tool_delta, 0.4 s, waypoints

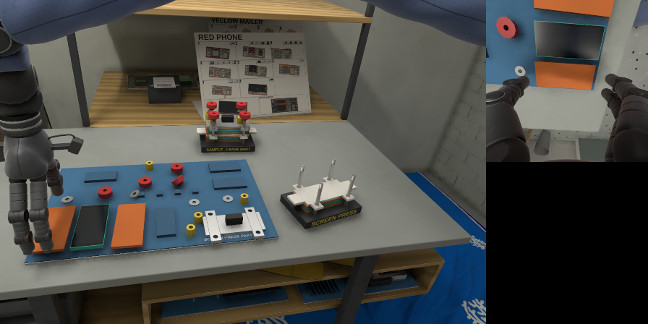R -340 458 520, 0 100 1, 22 1 -98, 138, tips 0 -81 176, 15 80 178, -15 79 178. Base. Camera 522, 4 52 85, 100 -7 0

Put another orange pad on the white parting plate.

R499498532500500501501t500500500i500500500m500500500 B500500500
